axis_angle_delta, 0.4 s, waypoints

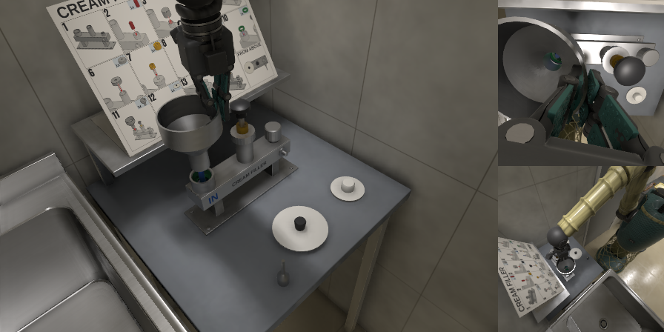R 784 -279 279, 0 0 -100, -37 -93 0, 8. Camera 341 87 666, 51 -51 -69, -75 -66 -7

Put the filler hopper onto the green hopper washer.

position: 0.0 0.1 -0.9; rotation: 0.99 0.13 -0.09 0.6; gripper: 0.0
